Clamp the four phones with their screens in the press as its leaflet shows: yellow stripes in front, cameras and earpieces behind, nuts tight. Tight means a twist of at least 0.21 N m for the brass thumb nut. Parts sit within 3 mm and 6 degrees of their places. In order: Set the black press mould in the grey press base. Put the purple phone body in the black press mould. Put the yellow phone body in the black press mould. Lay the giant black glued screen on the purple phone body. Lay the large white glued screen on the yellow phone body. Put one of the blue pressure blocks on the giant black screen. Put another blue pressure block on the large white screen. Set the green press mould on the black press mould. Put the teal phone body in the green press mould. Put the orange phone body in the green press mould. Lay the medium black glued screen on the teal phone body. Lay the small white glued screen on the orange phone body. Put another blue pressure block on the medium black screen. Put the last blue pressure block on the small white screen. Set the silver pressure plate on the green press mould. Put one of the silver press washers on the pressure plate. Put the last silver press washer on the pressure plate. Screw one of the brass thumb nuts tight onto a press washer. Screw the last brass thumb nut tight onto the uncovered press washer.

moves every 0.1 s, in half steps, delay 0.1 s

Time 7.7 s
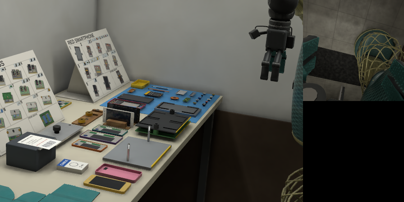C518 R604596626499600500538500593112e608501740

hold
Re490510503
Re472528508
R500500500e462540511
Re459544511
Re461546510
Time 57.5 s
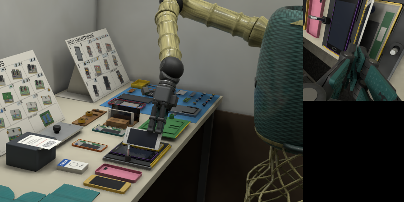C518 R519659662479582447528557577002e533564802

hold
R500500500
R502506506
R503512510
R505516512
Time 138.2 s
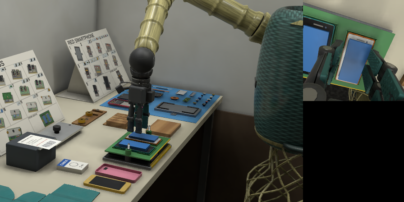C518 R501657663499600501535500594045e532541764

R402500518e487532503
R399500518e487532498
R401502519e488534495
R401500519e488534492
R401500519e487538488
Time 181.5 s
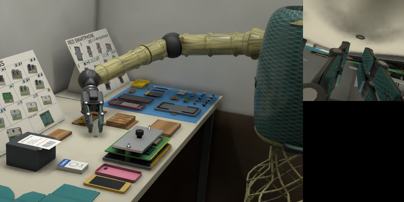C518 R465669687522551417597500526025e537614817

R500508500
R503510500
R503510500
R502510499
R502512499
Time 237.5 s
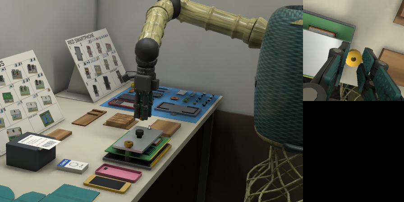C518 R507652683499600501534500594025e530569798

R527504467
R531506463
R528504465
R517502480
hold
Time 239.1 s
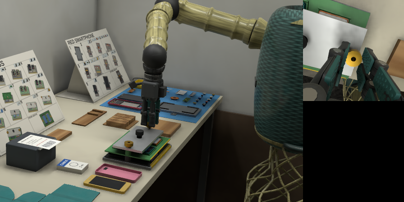C518 R514656675499600501534500594025e527569790

hold
hold
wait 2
R500500500500544500504
R501500502500588500500
R501500502500600500500
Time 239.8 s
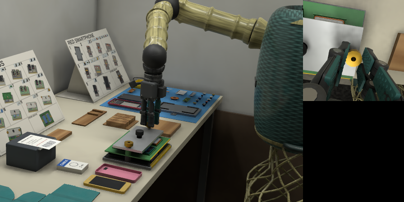C518 R514656675499600501555500583025e528569790

R501500502502602499500e502486496
R501500502502604499500
R501500502502604499500
R501500502502602499500
R501500502502602499500e503482495
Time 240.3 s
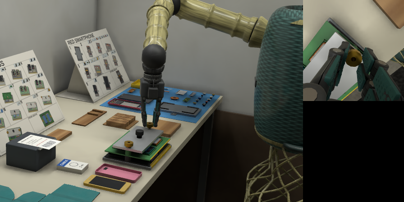C518 R514656675500600501600500510025e528564789

R501500502502604499500
R501500502502604499500
R501500502502602499500e503480492
R501500502502602499500
R501500502502604499500
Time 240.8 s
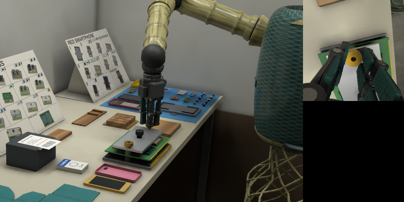C518 R514656675501600500555500417025e529558787

R503500500502604499500
R503500500502602499500e507474489
R503500500502602499500
R503500500502602499500
R503500500502604499500
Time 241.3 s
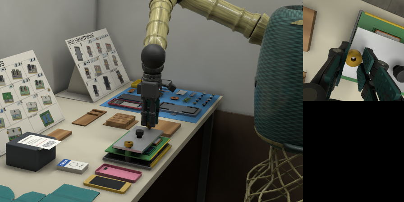C518 R514656675501600499461499408025e531550784

R503500500502604499500e508468482
R503500500502602499500
R503500500502602499500
R502502499502596499500
R502500499502560499500
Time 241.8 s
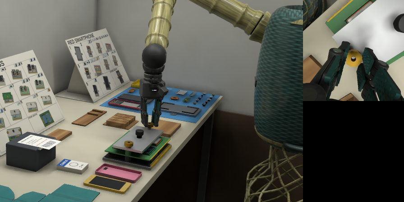C518 R514656675499600498402499482025e534540779

hold
hold
hold
R500502500502498499511
R500502500502490499500
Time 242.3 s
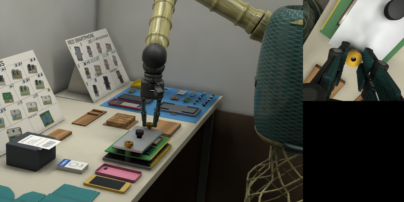C518 R514656675499600499400499499025e535537777

R500502500500454500500
R500500500500414500500
R501500502500400500500
R500500500498400501500e487546527
R502502499500398500500
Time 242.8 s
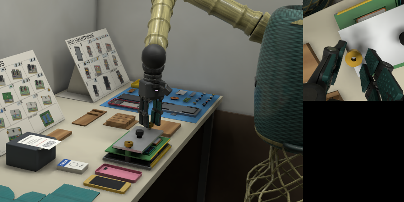C518 R514656675500600499421500439036e533543780

R500500500500398500500
R500500500500400500500
R500502500500400500500
R499500498498400501500
R500500500498400501500
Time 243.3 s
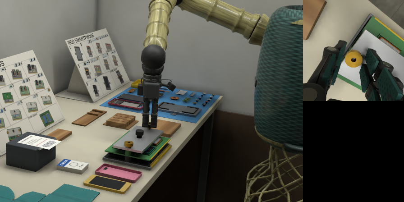C518 R514656675501600500505500400036e530553785

R500500500500400500500
R502500499500400500500
R502502499500400500500e493530511
R500500500500400500500
R500500500500400500500
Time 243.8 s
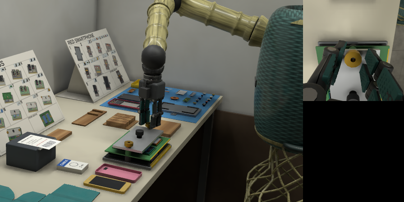C518 R514656675501600501580500440036e529560787

R500500500500400500500
R500500500498398501500
R500502500498398501500
R500502500500400500500e497522505
R502500499500400500500
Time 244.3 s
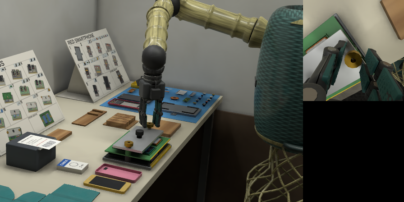C518 R514657675500600501591500541036e528565789

R502500499500400500500
R500500500500400500500
R500500500498400501500
R500500500498398501500e498518504
R500500500500400500500
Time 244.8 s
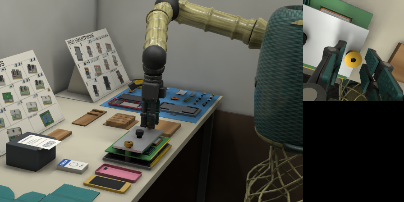C518 R514657675499600500518500598036e527570791

R500502500500400500500
R500502500498400501500
R500500500500400503500e499516508
R502500499501400502482
R502500499500430500500
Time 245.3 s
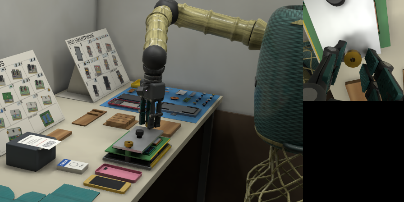C518 R514657676499600499437500578036e527574792

hold
R500500500500528500500
R500500500500574500500
R500500500502596499500e500492497
R500500500502600499500
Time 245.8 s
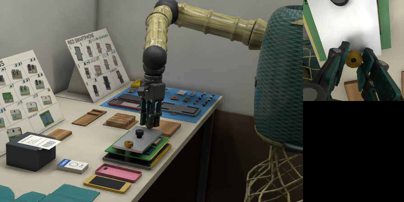C518 R514657675499600500441500581025e527574792

R500500500500600500500
R500500500500600500500
R500500500502600499500e500492497
R500500500502600499500
R500500500500602500500
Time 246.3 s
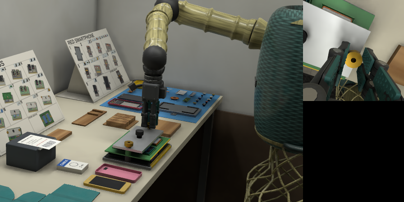C518 R514657675499600501533500595025e527571791

R500500500500602500500
R500500500502600499500
R501500502502600499500e502488496
R501500502500600500500
R501500502502602499500
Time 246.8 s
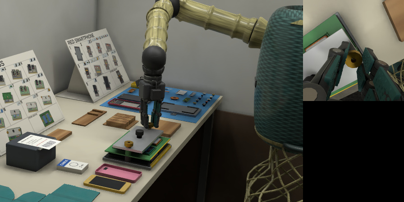C518 R514657675500600501596500526025e528566789

R501500502502602499500
R501500502502600499500e503482497
R501500502502600499500
R501500502502602499500
R501500502502600499500e503482495
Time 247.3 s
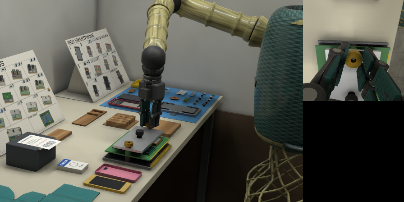C518 R514657675501600500576500435025e529561788

R501500502502600499500
R501502502500602500500
R501502502502600499500
R500502500502600499500
R500502500502600499500e507474489
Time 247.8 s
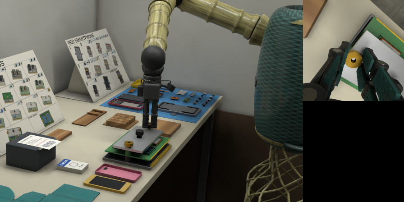C518 R514657675501600499490500400025e530555785

R501502502502600499500
R501502502502600499500
R500502500502602499500e508468482
R500502500502596499500
R500502500502586499500
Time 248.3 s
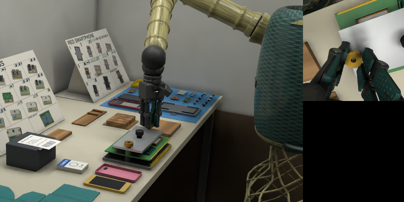C518 R514657675500600499413499451025e532546782

R502502499502578499500
R500502500502556499500e512460471
R500502500502524499500
hold
hold
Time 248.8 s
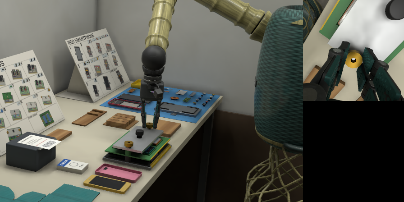C518 R514657675500600499400500499025e535537776

R500500500500500500500
hold
hold
hold
R500500500500498500511
R500502500500490500500
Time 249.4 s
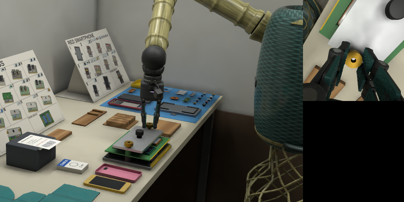C518 R514657675500600499400500499025e535537776

R502502499500452500500
R502500499500414500500
R500500500500400500500
R498500501498398501500
R500500500498398501500
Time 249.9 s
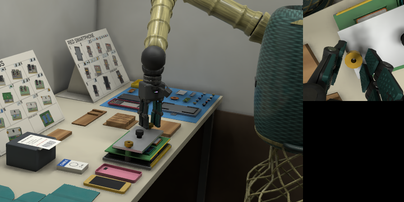C518 R514657675501600499421500439036e533543780

R502498499500400500500
R500500500500400500500
R500500500498400501500
R500500500498400501500
R502500499500400500500e492532512
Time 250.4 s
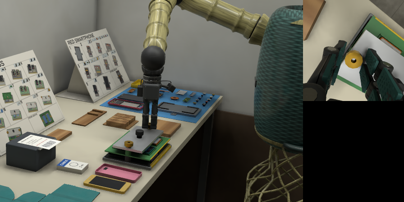C518 R514657675501600500496500400036e531552784

R502500499500400500500
R500500500498400501500
R498500501498400501500
R500500500500400500500
R500500500501398502500
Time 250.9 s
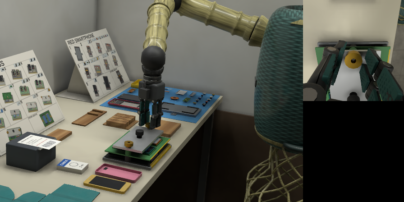C518 R514657675501600500585499447036e529560787

R500500500500398500500
R502500499500400500500e495526507
R500500500498400501500
R500500500498400501500
R500500500500400500500
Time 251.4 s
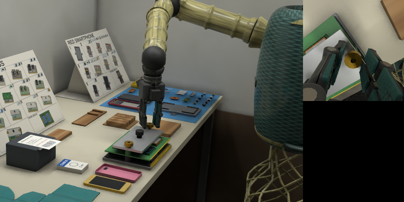C518 R514657675500600501591500540036e528566789

R502500499500398500500
R500500497500400500500
R500500500498400501500
R500500500498400501500e498518504
R500500500501400502500
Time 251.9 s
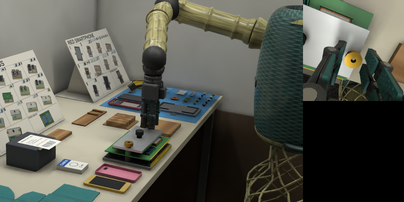C518 R514657675499600500518500598036e527569790

R500500500501400502500
R502500499500400500500e498518504
R500500500500398500500
R500500500498400501482
R502498499500432500500
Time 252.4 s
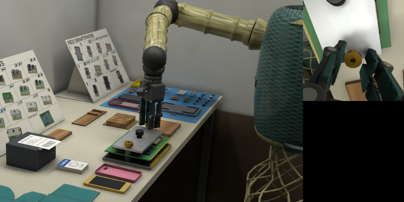C518 R514657675499600500430499571036e527574792

hold
R500500500500526500500
R500500500500572500500e500496497
R500500500500596500500
R500500500500602500500
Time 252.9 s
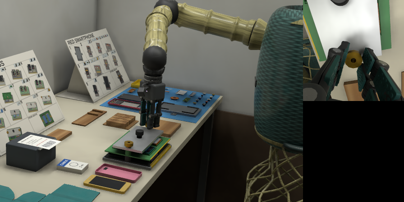C518 R514657675499600500441499581026e527574792

R500500500500600500500
R500500500500600500500e500492497
R500500500502600499500
R500500500500602497500
R500500500500602500500
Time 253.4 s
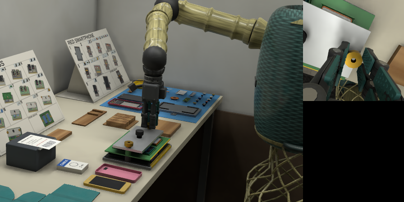C518 R514657675499600501533500594026e527570790

R500500500500600500500
R500500500500600500500e502488496
R500500500502600499500
R500500500502600499500
R500500500502602499500
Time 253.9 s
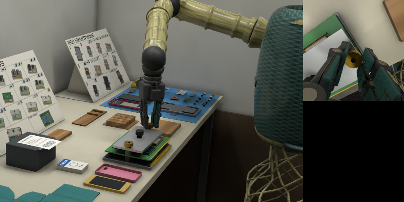C518 R514657675500600501596500526026e528566789

R501500502500602500500e503484495
R501500502500600500500
R501500502502600499500
R500500500502600499500
R500500500502600499500e503482495
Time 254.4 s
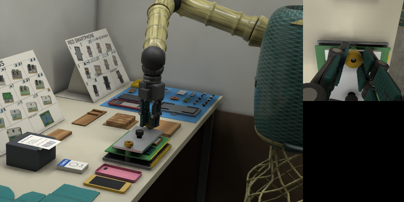C518 R514657675501600500576500436025e529560787

R500500500502602499500
R500500500502602499500
R501500502500600500500
R500502500500600500500
R500502500502602499500e507474486
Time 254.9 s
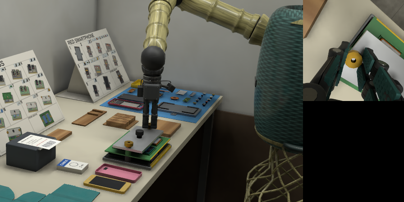C518 R514657675501600499490499400025e530554785

R502502499502602499500
R502502499502600499500
R502502499502600499500
R500502500502600499500e509468479
R500502500502600499500
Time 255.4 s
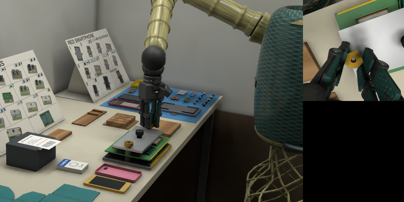C518 R514658675500600498412499452025e533544781

R500502500502584499500
R500502500502546499500e509474479
hold
hold
R500500500500500500500
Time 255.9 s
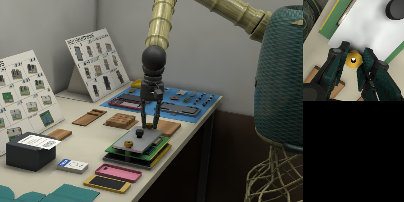C518 R514658675500600499400500499025e535537776

hold
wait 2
R500500500500498500510
hold
R500502500500490500500
R502500499500452500500
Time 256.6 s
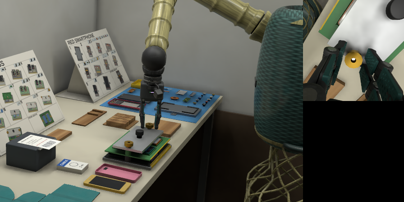C518 R514658675500600499400500499036e535537776

R502500499500414500500
R500500500500400500500
R498500501500400500500
R500500500498400501500
R502500499498398501500
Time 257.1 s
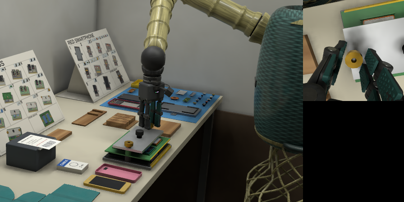C518 R514658675501600499434500425035e532545781

R500500500500400500500
R500500500500400500500
R500500500498400501500
R500500500498400501500
R502500499500400500500e492532509
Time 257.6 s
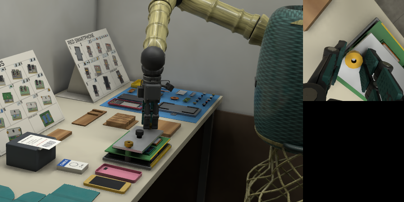C518 R514658675501600500524499403035e530554785

R500500500501398502500
R500500500498398501500
R500500500498400501500
R500500500500400500500
R502500499500400500500
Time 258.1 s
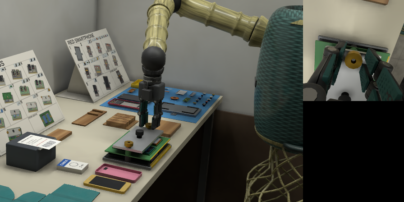C518 R514658675500600501594500465035e529561787

R499500498500400500500
R500500500500400500500e495524504
R500500500500398500500
R500500500498400501500
R502498499498400501500
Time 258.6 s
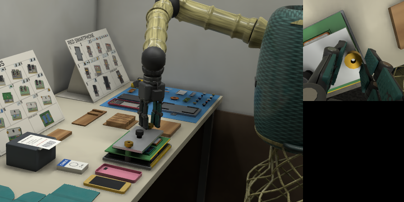C518 R514658675500600501582499557035e528566789

R502500499500400500500
R500500500500400500500
R500500500498400501500e498520504
R500500500498398501500
R500500500500398500500
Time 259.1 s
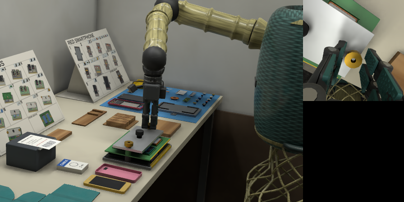C518 R514658675499600500499500600035e527570791

R500500500501400502500
R502500499500400503500
R502500499498402501483e499518508
R500500500500432500500
hold
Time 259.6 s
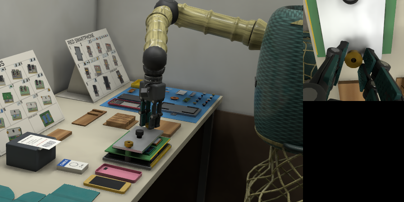C518 R514658675499600499420500559026e527574792

R500500500500526500500
R500500500500572500500
R500500500502596499492
R500500500502602499500e500490497
R500500500500602500500
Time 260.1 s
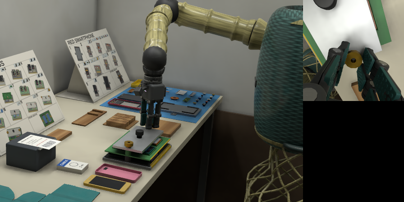C518 R514658675499600500458500591026e527572791

R500500500500600500500
R500500500502600499500
R500500500502602499500e500490494
R500500500500602500500
R500500500500600500500
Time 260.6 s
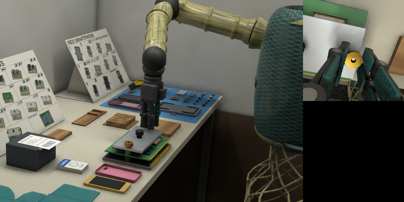C518 R514658675499600501551500586026e527569790

R500500500502600499500
R500500500502600499500e502486496
R500500500502600499500
R501500502500602500500
R500500500500602500500
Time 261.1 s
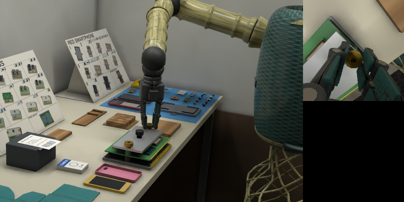C518 R514658675500600501600500507025e528565788

R500500500502600499500e502484493
R500500500502600499500
R500500500502600499500
R501500502502602499500
R501502502500602500500e505480493
